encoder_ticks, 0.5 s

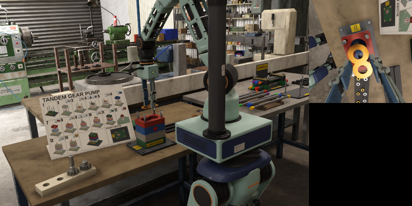R joints -30 18 -26 118 10 47 87, 435 50 217, 0 0 -100, 100 1 0, 43. Torso joints 425. Base. Camera -723 800 608, 80 -54 -27, -57 -82 -5
1706,2250,1750,3388,2166,2580,3038,43,425,0,0,2048

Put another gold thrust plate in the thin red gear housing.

1722,2310,1773,3414,2210,2499,3020,40,425,0,0,2048
